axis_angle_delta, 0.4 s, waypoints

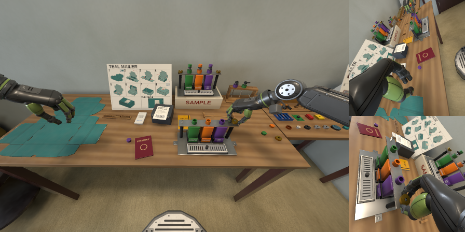R 492 -288 139, 0 -1 -100, 61 79 0, 20, tips 13 29 124, 25 64 126, 6 64 125, -9 40 62, -21 40 56. L 398 399 238, 0 0 -100, -47 88 -1, 14, tips 15 -32 124, 23 -61 126, 7 -61 125, -10 -40 66, -21 -39 59. Base. Head 0 43. Camera 104 1 531, 73 0 -68, 0 -100 0

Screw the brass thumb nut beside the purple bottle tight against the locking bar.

right position: 0.0 0.0 0.0; rotation: 0.01 0.00 -1.00 37.2; gripper: 0.5; thumb: 0.6 2.6 -1.0; index: -0.3 -1.5 -0.5; middle: 0.0 -1.2 -0.5; ring: 0.0 0.1 -0.5; little: 0.0 0.1 -0.3
left position: 0.0 0.0 0.0; rotation: 0.66 0.75 -0.07 0.1; thumb: 0.0 0.0 0.0; index: 0.0 -0.1 0.0; middle: 0.0 -0.1 -0.1; ring: 0.0 0.0 0.0; little: 0.0 0.0 0.0
base: 0.0 0.0 0.0
head: 0.1 0.0
